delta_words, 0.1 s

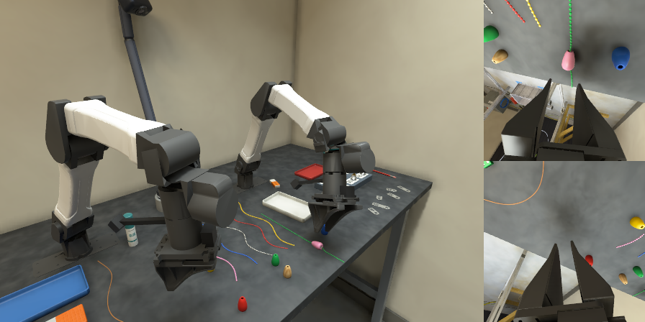R -135 370 360, 7 100 -3, 10 2 99, 18. L 204 415 574, -5 89 -45, 88 25 40, 35. Camera 476, -1 36 93, 100 2 0

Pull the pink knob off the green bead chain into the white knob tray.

R right 33 down 4 away 24 tipnear 1 ccw 16 tipright 1 L down 5 near 5 tipnear 1 cw 1
